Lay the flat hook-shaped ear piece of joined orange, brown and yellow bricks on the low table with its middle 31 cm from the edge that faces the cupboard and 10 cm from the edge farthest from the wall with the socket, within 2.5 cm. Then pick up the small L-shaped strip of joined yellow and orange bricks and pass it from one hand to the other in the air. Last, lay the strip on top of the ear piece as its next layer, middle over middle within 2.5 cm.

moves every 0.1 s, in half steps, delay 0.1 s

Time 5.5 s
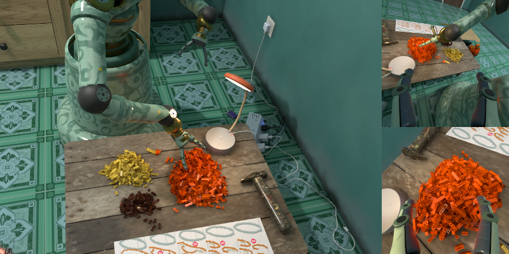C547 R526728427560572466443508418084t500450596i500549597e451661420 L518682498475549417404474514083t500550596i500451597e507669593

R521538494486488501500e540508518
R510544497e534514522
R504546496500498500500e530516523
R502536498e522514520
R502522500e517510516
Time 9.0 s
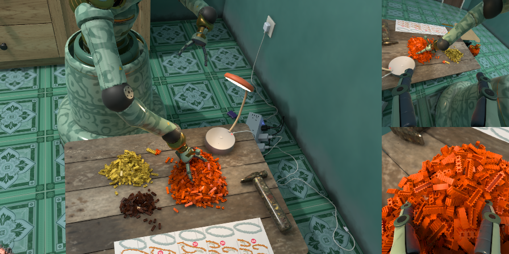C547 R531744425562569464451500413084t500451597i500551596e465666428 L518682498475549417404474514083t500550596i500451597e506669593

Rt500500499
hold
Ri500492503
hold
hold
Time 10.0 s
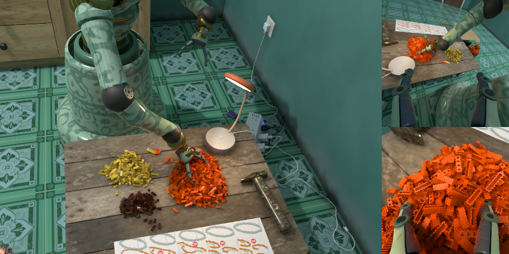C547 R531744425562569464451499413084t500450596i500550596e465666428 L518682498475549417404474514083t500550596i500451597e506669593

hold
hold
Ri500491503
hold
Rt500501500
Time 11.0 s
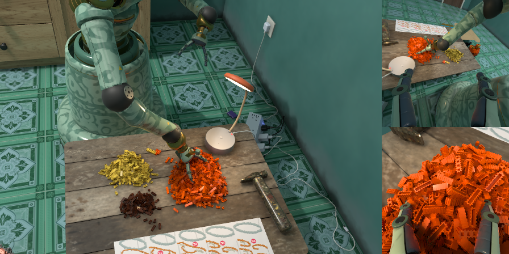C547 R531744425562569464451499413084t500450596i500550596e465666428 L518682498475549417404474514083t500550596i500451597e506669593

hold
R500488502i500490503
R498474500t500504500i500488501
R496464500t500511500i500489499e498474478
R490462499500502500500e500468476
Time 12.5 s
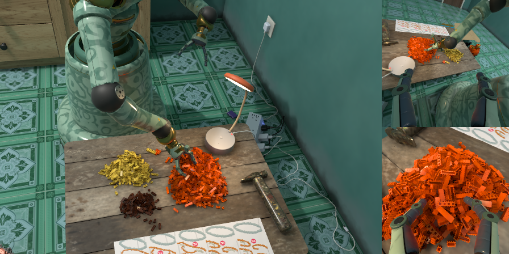C547 R521740424560570461446500416051t500469596i500530597e460661422 L518682498475549417404474514083t500550596i500451597e506669593

R498526500
R498516500
hold
hold
hold
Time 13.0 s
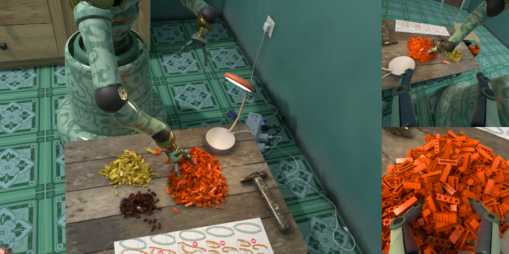C547 R521745424560569461446500416053t500468596i500531596e461665425 L518682498475549417404474514083t500550596i500451597e506669593

R500502500
hold
Ri500501501
hold
Rt500501501
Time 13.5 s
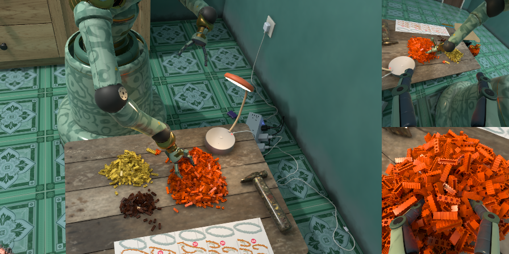C547 R521745424560570461446500416053t500468596i500532597e461665425 L518682498475549417404474514083t500550596i500451597e506669593

hold
Ri500499500
hold
hold
hold
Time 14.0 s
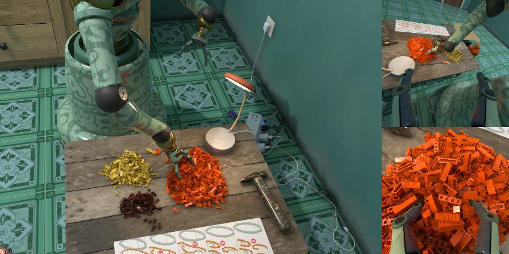C547 R521745424560570461446500416053t500469597i500532597e461665425 L518682498475549417404474514083t500550596i500451597e506669593

Ri500499500
Rt500500499
hold
hold
hold
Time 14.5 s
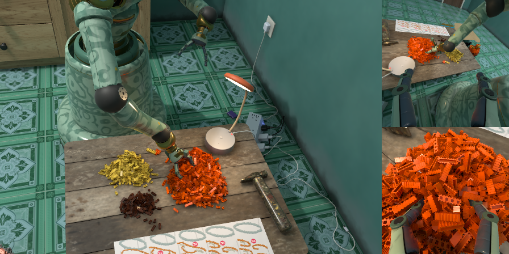C547 R521745424560570461446500416053t500468596i500531597e461665425 L518682498475549417404474514083t500550596i500451597e506669593

hold
hold
hold
hold
Ri500499499
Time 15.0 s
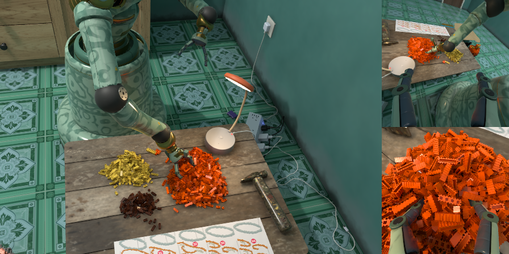C547 R521745424560570461446500416053t500468596i500531597e461665425 L518682498475549417404474514083t500550596i500451597e506669593

hold
hold
hold
hold
Rt500500501
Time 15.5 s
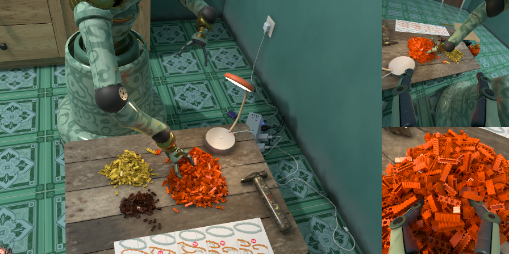C547 R521745424560570461446500416052t500468596i500531596e461665425 L518682498475549417404474514083t500550596i500451597e506669593

Ri500500501
hold
hold
R498486500
R500474498
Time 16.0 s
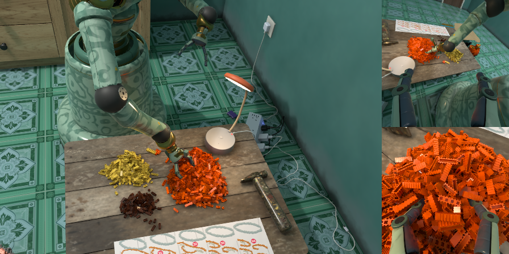C547 R521745424560570461446500416053t500468597i500531597e461665425 L518682498474549417404474514083t500550596i500451597e506669593

R503464488500502500500
R504462480500504500500
R505484474500506500500
R504510476500506500500
R501526486
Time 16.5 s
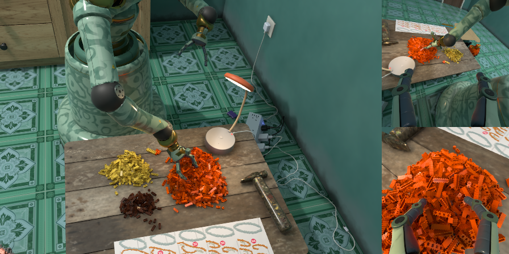C547 R522739419559570459443500418052t500468597i500531597e460660421 L518682498475549417404474514083t500550596i500451597e506669593

R500532496t500500499
R498526500i500501500
R498516500
hold
hold
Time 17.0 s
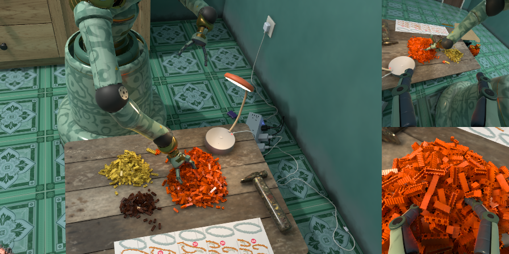C547 R523745418559570459442500418054t500467596i500532597e461664425 L518682498475549417404474514083t500550596i500451597e506669593

R498502500500500500500t500502500
hold
Rt500503501
hold
R498502502i500499500
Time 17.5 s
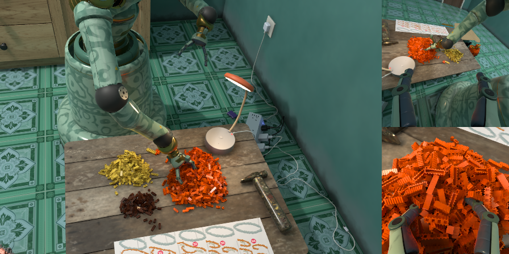C547 R523745418559570459442501418054t500467596i500532597e461664425 L518682498475549417404474514083t500550596i500451597e506669593

hold
hold
Rt500503500i500499499
hold
hold
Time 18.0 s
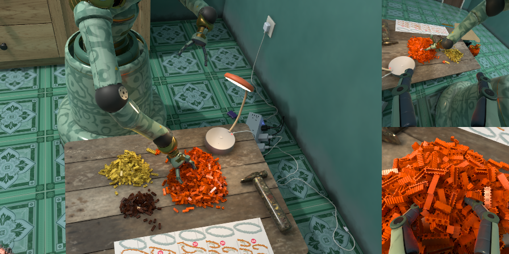C547 R523745418559570459442501418052t500469596i500531596e461664425 L518682498475549417404474514083t500550596i500451597e506669593

hold
hold
Rt500501501i500500501
hold
hold
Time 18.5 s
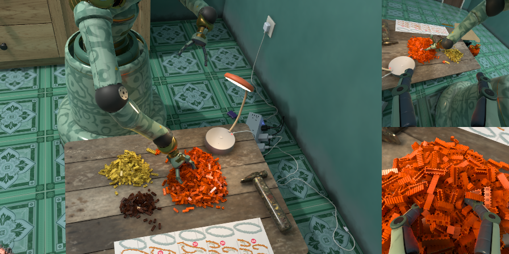C547 R523745418559570459442501418052t500470596i500531596e461664425 L518682498475549417404474514083t500550596i500451597e506669593

Rt500500501
hold
hold
Rt500501500i500499500
hold
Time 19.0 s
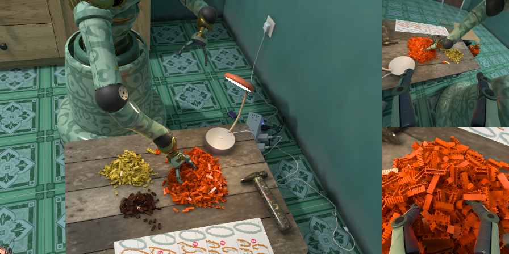C547 R523745418559570459442501418053t500468597i500532597e461664425 L518682498475549417404474514083t500550596i500451597e506669593

hold
hold
hold
Rt500501499
hold
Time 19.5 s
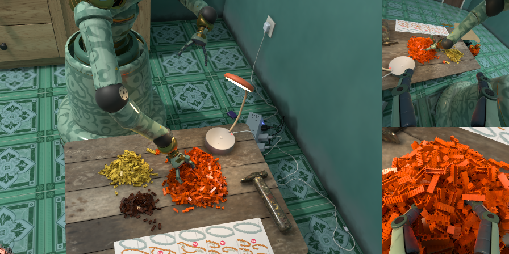C547 R523745418559570459442501418052t500468597i500531597e461664425 L518682498475549417404474514083t500550596i500451597e506669593

hold
Rt500501500
hold
hold
R500488500
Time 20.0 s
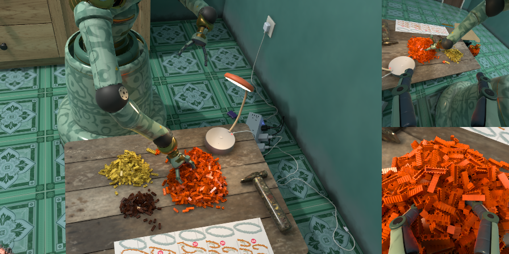C547 R523745418559570459442500418052t500469596i500531597e461664425 L518682498475549417404474514083t500550596i500451597e506669593

R502474498t500505500i500495500
R511462491t500504500
R524458482i500495500
R543470472t500505500i500495500
R554488463t500504500i500494499
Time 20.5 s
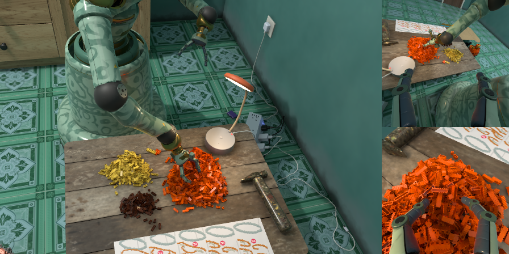C547 R527738415559570459442500418043t500473596i500526597e462660422 L518682498475549417404474514083t500550596i500451597e506669593

R547508469t500516497i500478494
R532524479t500505500i500492499
R515532491t500499501i500503501
R502532498t500493502
R498522500t500494501i500510502
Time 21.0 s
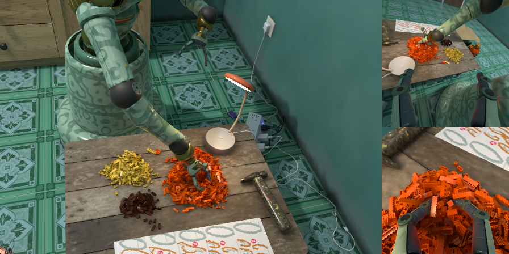C547 R536743409559570459442500418026t500480596i500517596e470663428 L518682498475549417404474514083t500550596i500451597e506669593

R498514502t500496500i500508501
Rt500497500
hold
hold
Rt500500501
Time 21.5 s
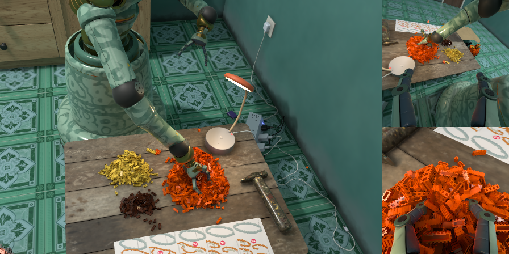C547 R536745409559570459442500418039t500475596i500525597e471666432 L518682498474549417404474514083t500550596i500451597e506669593

Rt500501500i500501501
R496502502t500501500i500500501
Rt500501500i500498501
Rt500501500i500497500
R498500502i500496500
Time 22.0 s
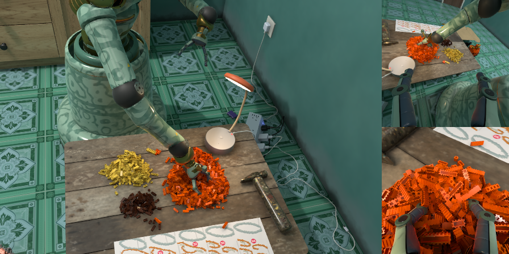C547 R536745409559570459442500418040t500476597i500526597e471666432 L518682498475549417404474514083t500550596i500451597e506669593

Rt500501500
Ri500495500
Rt500501500i500494500
Ri500494499
Ri500493499
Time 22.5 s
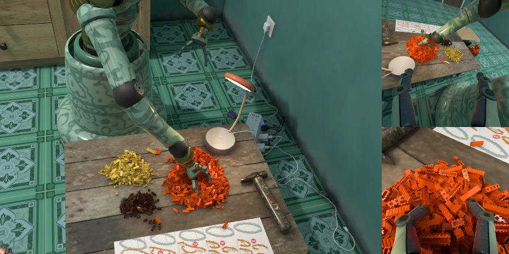C547 R536745409559570458442500418038t500477597i500525597e471666432 L518682498474549417404474514083t500550596i500451597e506669593

Rt500501499
Ri500494499
hold
Rt500501500
hold
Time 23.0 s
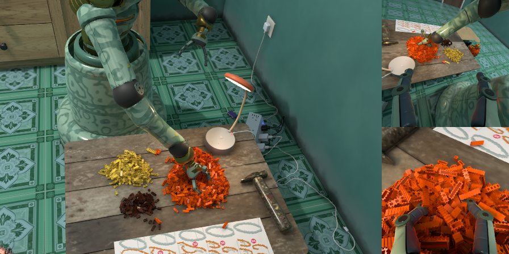C547 R536746409559570459442500418033t500478596i500521596e471666432 L518682498475549417404474514083t500550596i500451597e506669593

hold
hold
Ri500498500
hold
Rt500499500i500499500
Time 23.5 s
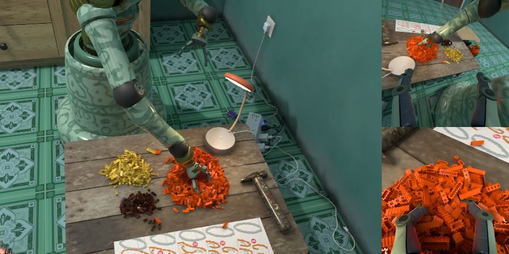C547 R536746409559570459442500418032t500478596i500521596e471666432 L518682498475549417404474514083t500550596i500451597e506669593

Ri500499501
hold
Rt500500501i500500501
hold
hold
